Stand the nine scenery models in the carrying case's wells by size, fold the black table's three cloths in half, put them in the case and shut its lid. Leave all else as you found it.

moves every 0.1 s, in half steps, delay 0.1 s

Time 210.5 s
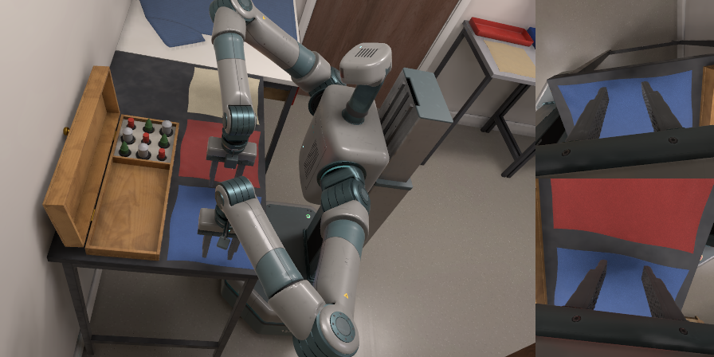C550 R529761438500600501600500500057e519669518 L528761380500600500400500499054e576702311

hold
hold
hold
hold
L499498504
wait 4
R502508502 L504506501
R502518502 L504518503
R502528502 L504528503
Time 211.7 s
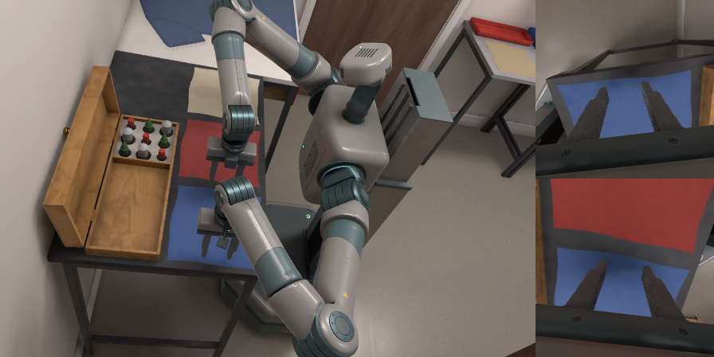C550 R529761438500600500600500500057e519669518 L527761380499600500400499499054e576702311

R502532502 L502532502
R502530502498500500500 L502530502498500498500
R502528502 L502526502
R502522502 L501522504
R501518504 L502518502
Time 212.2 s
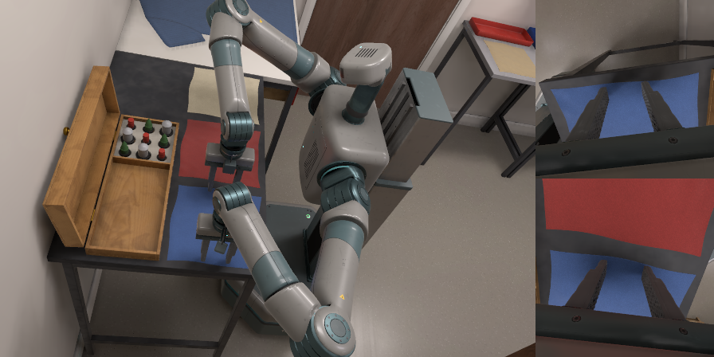C550 R529767438500600500600500500057e517672517 L528767381500600500400500499054e575705311

R502514502 L502514502
R502510502 L504508503
L504504503
hold
R502500502500502500497
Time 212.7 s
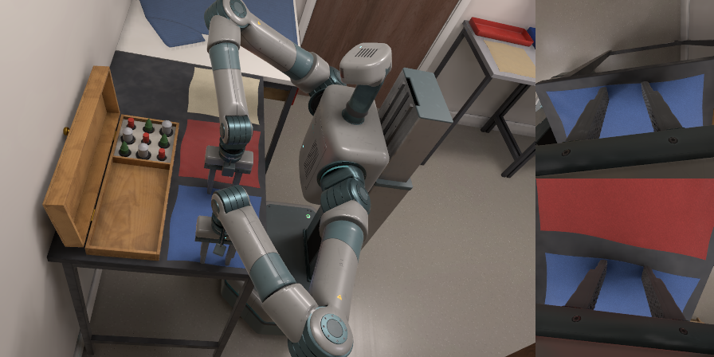C550 R529771438500600500600500500057e516673517 L528770381501600500400501499054e574706311

R502500502500502500496
hold
R502500502500500500503
hold
hold
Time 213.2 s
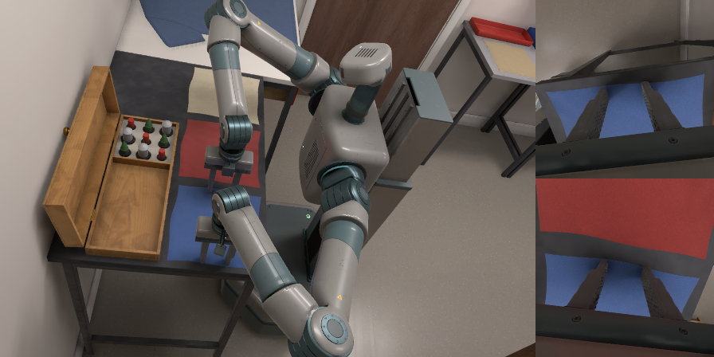C550 R529771438500600500600500500056e516673517 L528770381500600500400500499054e574706311

hold
R502500500500500500492 L502500502500500500494
hold
hold
L502498500
R502500502500500500493 L502498500500502500493
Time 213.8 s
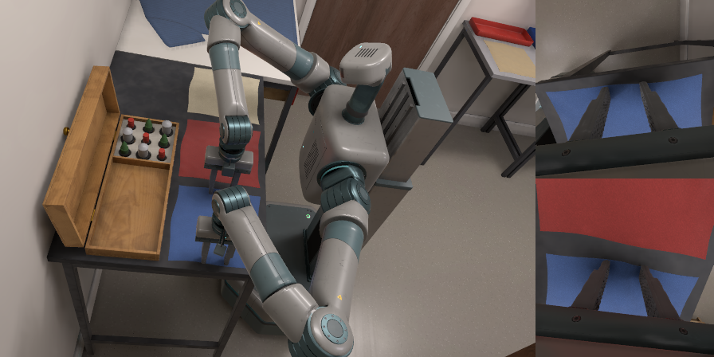C550 R529771438500600500600500500049e516673517 L528770381500600500400500499049e574706311

hold
hold
hold
R502500502500500500493 L502500502500500500493
Le500492502
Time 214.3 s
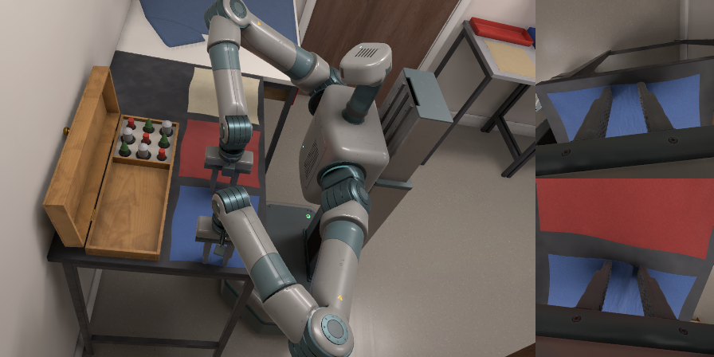C550 R529771438500600500600500500035e516673517 L528770381500600500400500500035e575706311

R502500500500500500492 L502498502500500500493
hold
hold
hold
R502500502500500500493 L502500500500500500493
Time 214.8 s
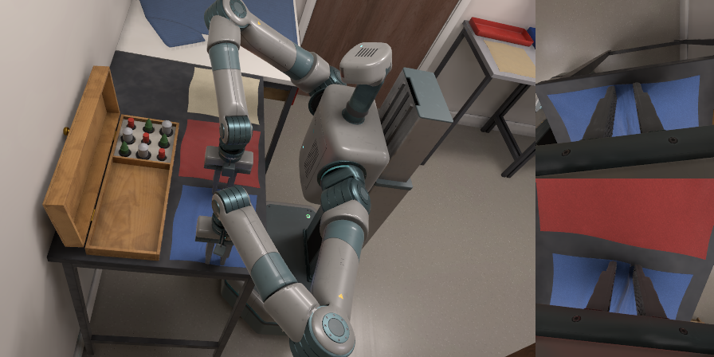C550 R529771438500600500600500500028e516673517 L528770381500600500400500500028e575705311

hold
R502500502498500500493 L502498500500500500492
hold
L502498502
R502500502500500500500
